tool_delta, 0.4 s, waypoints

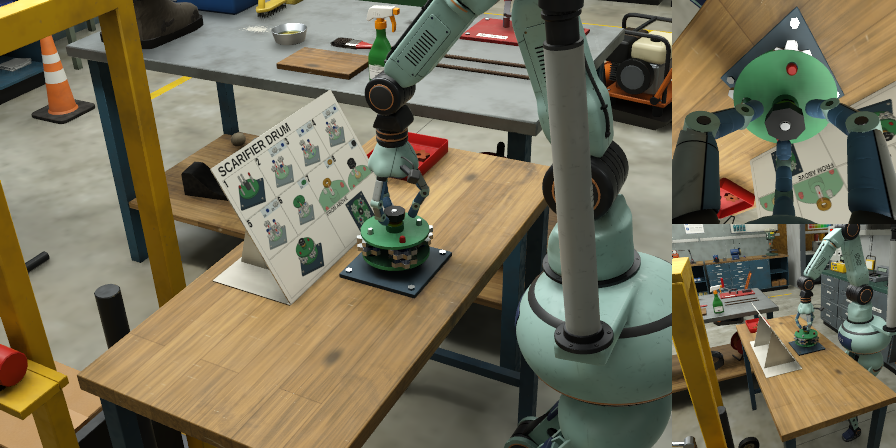R 58 844 1482, 0 100 0, -99 0 14, 51, tips 0 -33 147, 29 17 147, -29 16 147. Base. Camera 975, -3 50 86, 100 7 0

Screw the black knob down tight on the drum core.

R500500500500500495493t500506500i494496500m505497500
